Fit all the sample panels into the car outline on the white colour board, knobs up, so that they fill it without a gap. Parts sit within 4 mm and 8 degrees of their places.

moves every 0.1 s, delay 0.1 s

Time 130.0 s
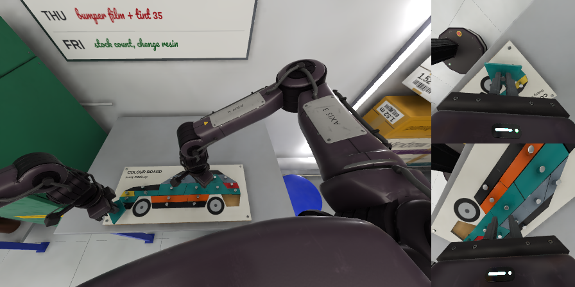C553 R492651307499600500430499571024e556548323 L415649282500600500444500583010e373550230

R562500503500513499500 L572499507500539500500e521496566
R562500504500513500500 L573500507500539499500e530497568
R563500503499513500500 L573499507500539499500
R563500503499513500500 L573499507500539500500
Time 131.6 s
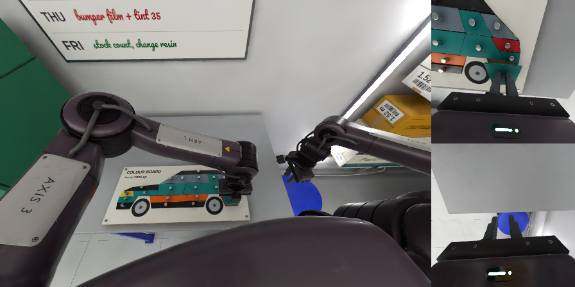C553 R579651314499600499492500600024e626557264 L517653294500600499600500504010e452548290

hold
R500499498
hold
hold
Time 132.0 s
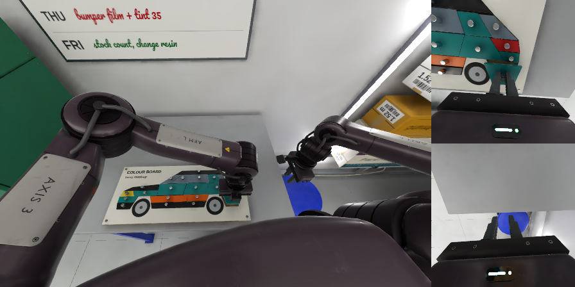C553 R579651314500600500492500600024e627557264 L518653294500600500600500504010e452548290

R499499498 L498499498
R498499498
hold
hold
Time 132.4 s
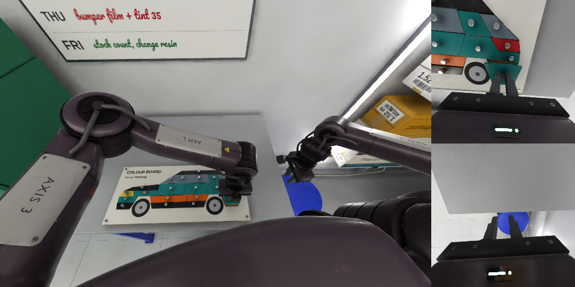C553 R579651313500600500492500600024e627557264 L517653294500600500600500504010e452548290

hold
Le501504500
Le496514501
Le492524501
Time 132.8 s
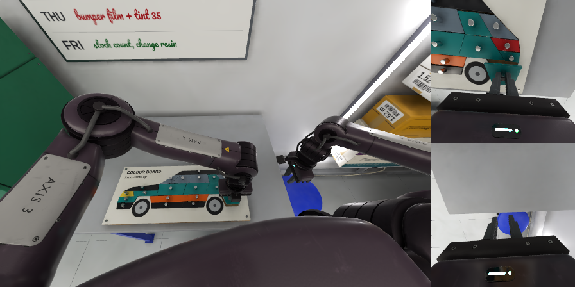C553 R579651313500600500492500600024e626557264 L517653294500600500600500504010e451551291

Le492530500
Le494529499
Le495530497
L499502498498500502500e502524497
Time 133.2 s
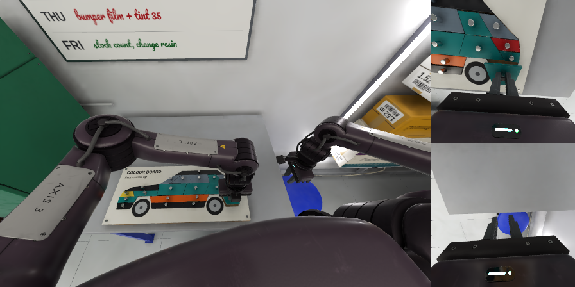C553 R579651313500600500492500600024e627557263 L517653294500600500600500504010e447563290

L498509497489501506500e520507498
L498513496484502507500e530497499
L500511498490501504500e521500498
L500508499e508508498
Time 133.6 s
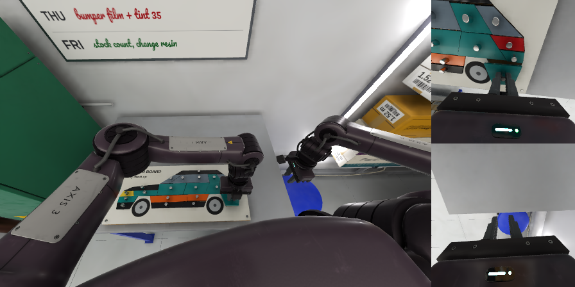C553 R579651313500600500492500600024e626557263 L517657293492598483600508501010e455565289

L500504500e504509498
L501501501501500498500
L501502500503500495500e490499501
L500503499503499492500e482494503
